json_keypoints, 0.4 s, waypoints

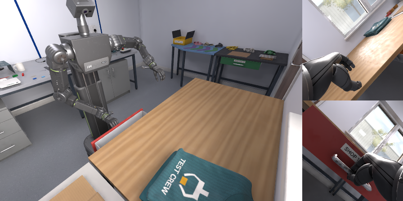R 366 -84 676, 67 -1 -74, 74 1 67, 0, tips 13 33 103, 18 41 105, 3 39 104, -10 44 101, -23 46 92. L 419 345 923, 37 -7 -93, -91 17 -38, 40, tips 12 -13 104, 18 -66 105, 3 -65 105, -11 -66 102, -23 -67 92. Base. Camera 1060 -514 1412, -55 64 -54, 77 64 -3
{"right": {"points": [285.4, -82.9, 765.0, 358.3, -83.8, 669.2, 373.1, -83.6, 682.6], "thumb": [13.1, 32.6, 103.4], "index": [17.5, 41.4, 104.9], "middle": [3.0, 39.5, 104.2], "ring": [-10.0, 44.2, 101.1], "little": [-23.4, 46.4, 91.9]}, "left": {"points": [374.1, 353.1, 1033.9, 391.1, 350.4, 911.4, 445.9, 340.0, 934.0], "thumb": [12.2, -12.8, 104.4], "index": [17.8, -65.6, 105.3], "middle": [3.0, -65.4, 105.0], "ring": [-10.9, -65.8, 102.3], "little": [-22.7, -67.3, 91.7]}, "base": [0.0, 0.0, 0.000]}

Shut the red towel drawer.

{"right": {"points": [334.3, -83.4, 766.6, 407.2, -84.2, 670.7, 422.1, -84.2, 684.1], "thumb": [19.2, 69.3, 78.9], "index": [15.6, 22.3, 94.7], "middle": [3.6, 37.6, 103.0], "ring": [-9.9, 41.5, 99.8], "little": [-20.4, 41.4, 89.9]}, "left": {"points": [374.3, 353.1, 1033.8, 391.3, 350.4, 911.3, 446.0, 340.0, 933.8], "thumb": [12.3, -12.6, 104.4], "index": [17.7, -65.2, 105.3], "middle": [3.1, -65.4, 105.0], "ring": [-10.9, -66.0, 102.3], "little": [-22.7, -67.4, 91.7]}, "base": [0.0, 0.1, 0.000]}
